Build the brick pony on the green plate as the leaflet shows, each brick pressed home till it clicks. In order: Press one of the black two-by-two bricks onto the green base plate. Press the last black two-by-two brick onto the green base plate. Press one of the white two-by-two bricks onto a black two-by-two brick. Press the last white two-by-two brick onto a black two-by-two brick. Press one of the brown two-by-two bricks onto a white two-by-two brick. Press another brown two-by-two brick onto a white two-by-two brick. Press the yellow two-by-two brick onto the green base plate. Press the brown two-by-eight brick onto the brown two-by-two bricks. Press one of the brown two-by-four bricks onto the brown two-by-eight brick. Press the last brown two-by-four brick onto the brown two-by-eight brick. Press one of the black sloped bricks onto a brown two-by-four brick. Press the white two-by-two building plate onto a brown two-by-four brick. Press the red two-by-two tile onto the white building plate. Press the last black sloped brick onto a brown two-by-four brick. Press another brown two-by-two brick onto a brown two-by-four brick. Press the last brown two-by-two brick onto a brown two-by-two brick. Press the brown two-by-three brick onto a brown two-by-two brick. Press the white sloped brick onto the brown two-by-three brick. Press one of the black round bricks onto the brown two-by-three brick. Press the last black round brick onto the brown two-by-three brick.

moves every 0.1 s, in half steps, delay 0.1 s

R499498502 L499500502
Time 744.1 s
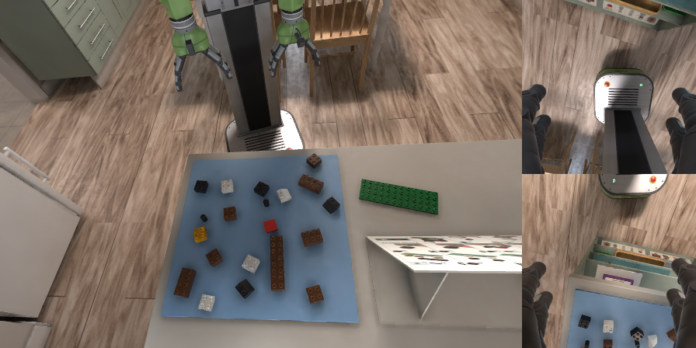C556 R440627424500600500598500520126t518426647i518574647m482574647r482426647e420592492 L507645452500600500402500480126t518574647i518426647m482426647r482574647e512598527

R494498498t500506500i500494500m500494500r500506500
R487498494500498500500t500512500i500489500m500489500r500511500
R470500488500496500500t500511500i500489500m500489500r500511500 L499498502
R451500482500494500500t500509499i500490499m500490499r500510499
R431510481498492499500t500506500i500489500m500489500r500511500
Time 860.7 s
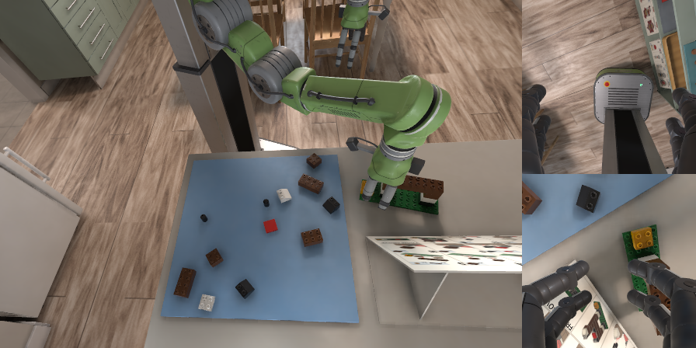C556 R541646329501600500556499583039t519472646i518528646m482528646r482472646e490603384 L554645462500600500457500410126t518574647i518426647m482426647r482574647e497600512

R395502467501530502500
R394502469501530502500
R394502469499530502500
R393504468499532502500
R393504468499534502500
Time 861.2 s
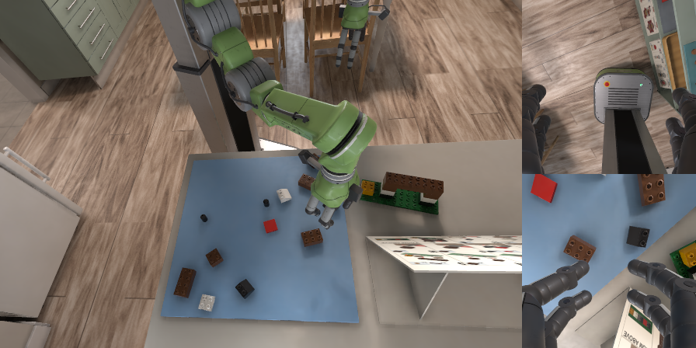C556 R513647320501600500577499564039t519472646i518528646m482528646r482472646e476607384 L554645462500600500457500410126t518574647i518426647m482426647r482574647e497600512

R394504469500534500500
R396506469500534500500
R396508469501534502500
R397506467501534502500
R397506466499534502500
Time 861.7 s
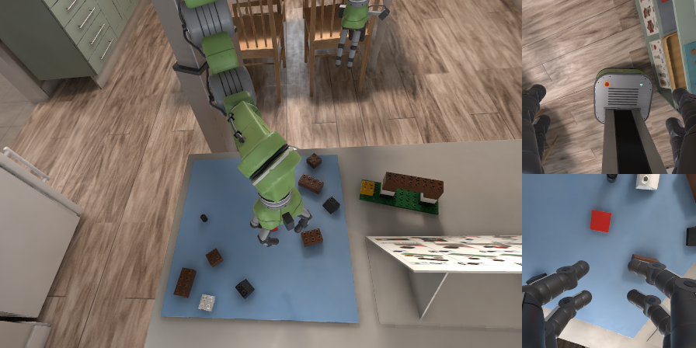C556 R485649311501600501593499537039t519472646i518528646m482528646r482472646e465608382 L554645462500600500457500410126t518574647i518426647m482426647r482574647e497600511

R397508466498534501500
R397508466499532502500
R397510467499532502500
R399512468499530502500
R399514468498530501500
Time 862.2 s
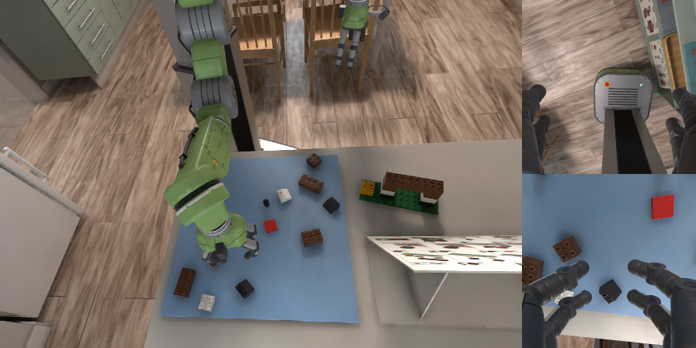C556 R458652301501600501600499507039t519472646i518528646m482528646r482472646e456608376 L554645462500600500457500410126t518574647i518426647m482426647r482574647e497600511

R397516466498530501500
R403518469498528501500
R412520474499524502500
R429524480500518500500
R446524485498514499500
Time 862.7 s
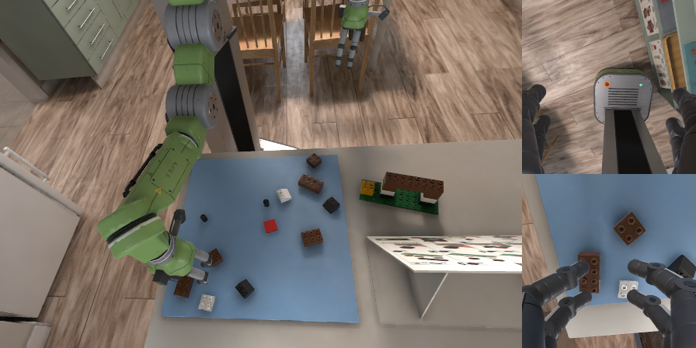C556 R433658293501600501599499484039t519472646i518528646m482528646r482472646e446604368 L554645462500600500457500410126t518574647i518426647m482426647r482574647e497600511

R467520493498508501500
R484514498498504501500
R496508501
hold
hold
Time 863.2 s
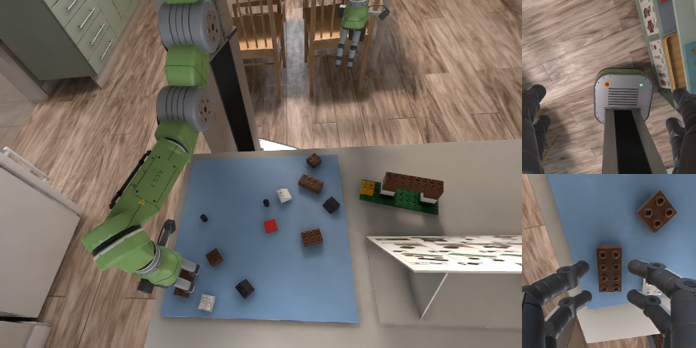C556 R429662291501600500598499479039t519472646i518528646m482528646r482472646e444603367 L554645462500600500457500410126t518574647i518426647m482426647r482574647e497600511

hold
hold
R501498504
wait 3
R501510504
R501522504499500502500
